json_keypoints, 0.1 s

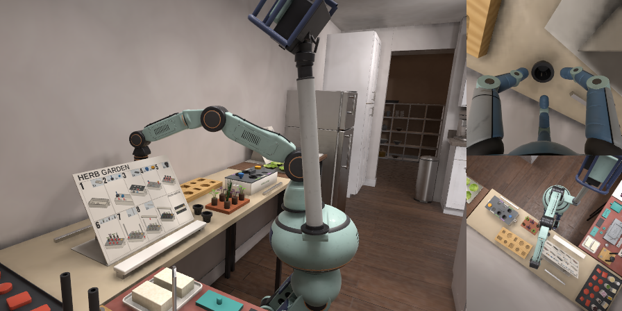R 649 39 76, 1 0 -100, 13 99 1, 60, tips 0 -38 147, 33 19 146, -33 19 146. Base. Camera -86 1150 517, 27 -94 -19, -96 -28 3
{"arm": {"points": [647.3, 38.7, 196.4, 643.2, -0.3, 76.2, 653.9, 78.6, 76.6], "thumb": [0.0, -37.6, 146.5], "index": [32.9, 18.9, 146.4], "middle": [-32.9, 18.9, 146.4]}, "base": [0.0, 0.0, 0.000]}

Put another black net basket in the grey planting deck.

{"arm": {"points": [648.5, 35.8, 172.4, 644.2, -3.2, 52.1, 654.9, 75.9, 52.6], "thumb": [0.0, -37.5, 146.5], "index": [33.1, 18.9, 146.3], "middle": [-32.7, 19.4, 146.3]}}
